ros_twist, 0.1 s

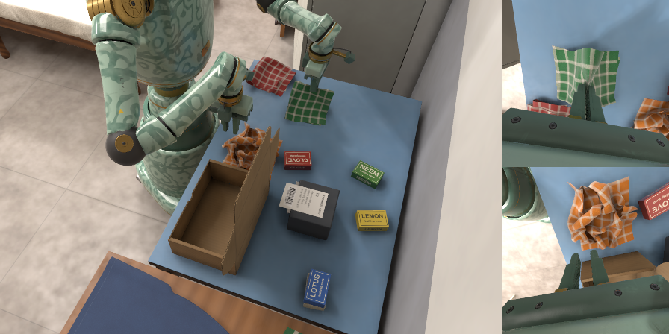R 329 -246 138, -1 0 -100, 100 0 -1, 18. L 496 33 88, -1 -1 -100, -7 -100 1, 4. Base. Camera 638 -946 1063, -19 53 -83, 94 34 0

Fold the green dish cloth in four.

right_twist: {linear: {x: 0.000, y: 0.000, z: 0.000}, angular: {x: 0.00, y: 0.00, z: 0.00}}
right_gripper: {position: 0.018}
left_twist: {linear: {x: -0.028, y: -0.022, z: 0.097}, angular: {x: -0.01, y: -0.01, z: -0.61}}
left_gripper: {position: 0.004}
cmd_vel: {linear: {x: 0.000, y: 0.000}, angular: {z: 0.00}}
